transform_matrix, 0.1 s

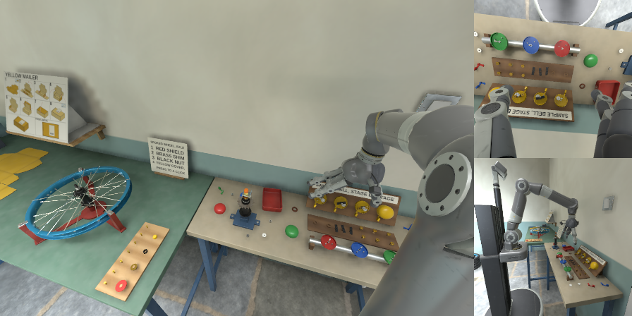R 533 -107 213, 0 0 -100, 1 100 0, 152, tips 0 -89 176, 30 125 157, 0 87 179, -30 125 157. Base. Camera 24 176 734, 76 17 -62, 22 -98 0
matrix: -1.000 0.012 -0.001 0.533 0.012 1.000 0.000 -0.107 0.001 0.000 -1.000 0.213; gripper: 0.152; thumb: 0.000 -0.089 0.176; index: 0.030 0.125 0.157; middle: 0.000 0.087 0.179; ring: -0.030 0.125 0.157
base: 0.000 0.000 0.000

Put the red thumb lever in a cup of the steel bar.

matrix: -0.996 0.090 -0.001 0.525 0.090 0.996 0.000 -0.120 0.001 0.000 -1.000 0.212; gripper: 0.132; thumb: 0.000 -0.078 0.175; middle: 0.000 0.076 0.178
